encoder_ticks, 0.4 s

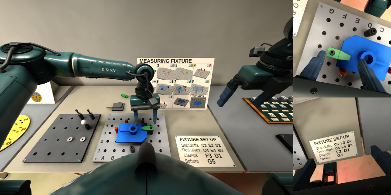R joints 111 75 -86 125 -71 106 -127, 332 -307 242, 0 0 -100, 0 -100 0, 110. L joints 99 16 -103 99 -63 80 83, 344 2 109, -34 -4 -94, -11 99 0, 65. Torso joints 396. Base. Head 0 44. Camera 112 0 478, 72 0 -69, 0 -100 0
3316,2897,1066,3466,1237,3259,602,110,3176,2235,871,3179,1335,2953,2998,65,396,0,0,2048,2048,2548

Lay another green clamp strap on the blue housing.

3315,2897,1066,3466,1237,3259,601,110,3236,2356,857,3184,1310,2954,3084,42,396,0,0,2048,2048,2548
